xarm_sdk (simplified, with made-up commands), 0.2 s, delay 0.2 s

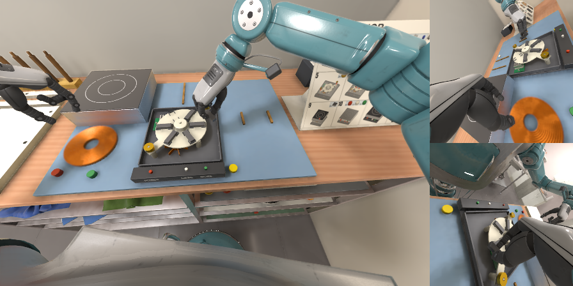R 469 63 103, 21 5 -98, -64 76 -10, 2, tips 15 35 124, 16 59 125, 7 44 66. L 383 423 140, 1 0 -100, -83 56 0, 25, tips 15 -19 125, 15 -74 125, 6 -44 74. Base. Camera 168 9 391, 57 7 -82, 13 -99 0
right.set_servo_cartesian([469.4, 62.8, 103.0, -174.4, 11.0, -138.7])
right.set_gripper_position(19)
right.move_thumb(15.2, 34.7, 124.2)
right.move_index(16.0, 59.5, 125.2)
right.move_middle(6.8, 44.3, 65.7)
left.set_servo_cartesian([382.6, 422.7, 140.0, -179.9, 0.4, -124.2])
left.set_gripper_position(218)
left.move_thumb(14.7, -19.4, 124.5)
left.move_index(15.1, -74.4, 125.4)
left.move_middle(6.2, -43.5, 74.4)
base.move(0.0, 0.0, 0.0)

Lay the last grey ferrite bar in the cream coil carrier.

right.set_servo_cartesian([478.4, 158.4, 101.1, -170.2, 11.1, -136.5])
right.set_gripper_position(0)
right.move_thumb(16.2, 45.8, 121.2)
right.move_index(17.7, 48.3, 121.1)
right.move_middle(6.9, 45.4, 63.0)
left.set_servo_cartesian([382.6, 422.8, 139.6, -179.8, 0.3, -124.2])
left.set_gripper_position(220)
left.move_thumb(14.7, -19.0, 124.5)
left.move_index(14.6, -74.2, 125.4)
left.move_middle(6.1, -43.6, 73.8)
